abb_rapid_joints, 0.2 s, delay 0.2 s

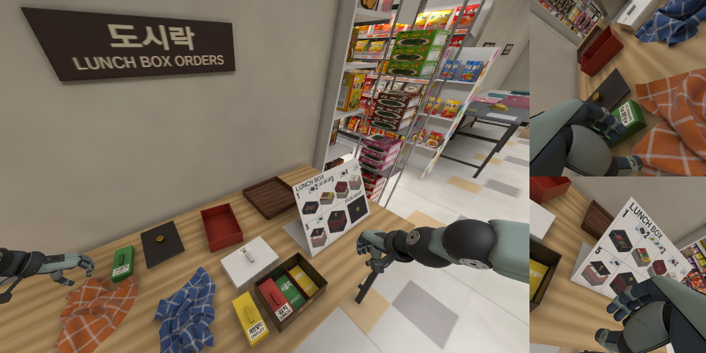R joints 156 45 20 127 34 6 -34, 472 -249 222, 0 0 -100, 98 18 0, 21, tips 13 23 104, 18 56 106, 3 56 105, -10 57 102. L joints 111 71 26 44 24 -65 -124, 423 611 96, -1 -1 -100, -74 68 0, 29, tips 12 -19 105, 18 -60 105, 3 -61 105, -10 -61 102. Torso joints 742. Base. Camera 142 7 695, 83 5 -56, 7 -100 0
T_ROB_R: MoveAbsJ [156.1,45.4,20.3,126.7,33.7,5.6,-34.2], vmax, fine, tool0;
T_ROB_R: g_MoveTo 20.7;
T_ROB_R: Set_thumb [12.8,22.6,104.4];
T_ROB_R: Set_index [18.0,55.5,105.7];
T_ROB_R: Set_middle [3.4,56.2,105.5];
T_ROB_R: Set_ring [-10.4,56.8,102.0];
T_ROB_L: MoveAbsJ [111.1,70.6,25.9,43.5,23.8,-65.2,-123.7], vmax, fine, tool0;
T_ROB_L: g_MoveTo 29.4;
T_ROB_L: Set_thumb [12.3,-18.6,104.7];
T_ROB_L: Set_index [17.6,-60.3,105.2];
T_ROB_L: Set_middle [3.5,-60.8,105.0];
T_ROB_L: Set_ring [-10.4,-61.2,102.2];
Set_torso [742.1];
Set_base [0.0,0.0,0.0];

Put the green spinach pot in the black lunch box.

T_ROB_R: MoveAbsJ [155.8,45.3,20.3,126.4,33.5,5.5,-34.4], vmax, fine, tool0;
T_ROB_R: g_MoveTo 21.3;
T_ROB_R: Set_thumb [12.8,22.1,104.6];
T_ROB_R: Set_index [18.0,55.7,105.8];
T_ROB_R: Set_middle [3.5,55.8,105.9];
T_ROB_R: Set_ring [-10.9,57.1,102.5];
T_ROB_L: MoveAbsJ [110.9,70.5,26.0,43.5,23.8,-65.1,-123.5], vmax, fine, tool0;
T_ROB_L: g_MoveTo 29.5;
T_ROB_L: Set_thumb [11.9,-19.1,104.1];
T_ROB_L: Set_index [17.6,-60.4,105.3];
T_ROB_L: Set_middle [3.5,-60.2,105.1];
T_ROB_L: Set_ring [-10.5,-61.2,102.2];
Set_base [-43.2,70.9,-11.7];
